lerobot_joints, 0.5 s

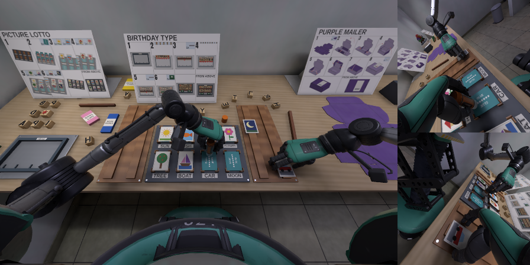R joints 8 102 -35 118 133 -47 -96, 303 -314 26, 0 1 -100, 0 100 1, 65, tips 15 7 125, 24 86 125, 6 87 126, -10 40 66, -21 39 59. L joints 42 27 -52 116 63 -79 -24, 358 -40 69, 0 0 -100, -1 100 0, 18, tips 13 -31 124, 24 -64 125, 7 -63 125, -10 -43 55, -22 -42 50. Torso joints 251. Base. Head 0 48. Camera 127 0 492, 57 0 -82, 0 -100 0
{"right_j1.pos": 7.9, "right_j2.pos": 101.7, "right_j3.pos": -35.2, "right_j4.pos": 118.1, "right_j5.pos": 132.6, "right_j6.pos": -47.4, "right_j7.pos": -95.6, "right_grip.pos": 67, "right_thumb_x.pos": 15.0, "right_thumb_y.pos": 7.0, "right_thumb_z.pos": 124.6, "right_index_x.pos": 23.9, "right_index_y.pos": 86.4, "right_index_z.pos": 125.3, "right_middle_x.pos": 6.3, "right_middle_y.pos": 86.7, "right_middle_z.pos": 125.7, "right_ring_x.pos": -9.6, "right_ring_y.pos": 39.8, "right_ring_z.pos": 65.8, "right_little_x.pos": -21.2, "right_little_y.pos": 39.1, "right_little_z.pos": 59.4, "left_j1.pos": 42.0, "left_j2.pos": 27.2, "left_j3.pos": -52.0, "left_j4.pos": 116.3, "left_j5.pos": 63.3, "left_j6.pos": -78.6, "left_j7.pos": -24.3, "left_grip.pos": 19, "left_thumb_x.pos": 13.3, "left_thumb_y.pos": -30.5, "left_thumb_z.pos": 124.3, "left_index_x.pos": 24.4, "left_index_y.pos": -64.4, "left_index_z.pos": 124.8, "left_middle_x.pos": 6.9, "left_middle_y.pos": -63.1, "left_middle_z.pos": 125.3, "left_ring_x.pos": -9.9, "left_ring_y.pos": -43.2, "left_ring_z.pos": 55.5, "left_little_x.pos": -21.8, "left_little_y.pos": -42.0, "left_little_z.pos": 50.4, "t1.pos": 250.9, "forward.pos": 0.0, "left.pos": 0.0, "turn_left.pos": 0.0, "pan.pos": 0.1, "tilt.pos": 48.5}

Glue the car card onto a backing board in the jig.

{"right_j1.pos": 7.6, "right_j2.pos": 100.9, "right_j3.pos": -35.1, "right_j4.pos": 117.7, "right_j5.pos": 131.9, "right_j6.pos": -47.6, "right_j7.pos": -95.4, "right_grip.pos": 67, "right_thumb_x.pos": 15.0, "right_thumb_y.pos": 7.3, "right_thumb_z.pos": 124.6, "right_index_x.pos": 23.9, "right_index_y.pos": 86.3, "right_index_z.pos": 125.3, "right_middle_x.pos": 6.3, "right_middle_y.pos": 86.6, "right_middle_z.pos": 125.7, "right_ring_x.pos": -9.6, "right_ring_y.pos": 39.5, "right_ring_z.pos": 65.5, "right_little_x.pos": -21.0, "right_little_y.pos": 39.1, "right_little_z.pos": 59.3, "left_j1.pos": 41.8, "left_j2.pos": 27.4, "left_j3.pos": -52.1, "left_j4.pos": 116.0, "left_j5.pos": 63.2, "left_j6.pos": -78.3, "left_j7.pos": -24.8, "left_grip.pos": 3, "left_thumb_x.pos": 18.3, "left_thumb_y.pos": -56.7, "left_thumb_z.pos": 114.2, "left_index_x.pos": 21.6, "left_index_y.pos": -49.4, "left_index_z.pos": 119.7, "left_middle_x.pos": 5.8, "left_middle_y.pos": -51.6, "left_middle_z.pos": 120.4, "left_ring_x.pos": -10.3, "left_ring_y.pos": -42.8, "left_ring_z.pos": 55.7, "left_little_x.pos": -21.3, "left_little_y.pos": -41.7, "left_little_z.pos": 51.0, "t1.pos": 250.8, "forward.pos": -0.1, "left.pos": 0.1, "turn_left.pos": 0.0, "pan.pos": 0.1, "tilt.pos": 48.4}
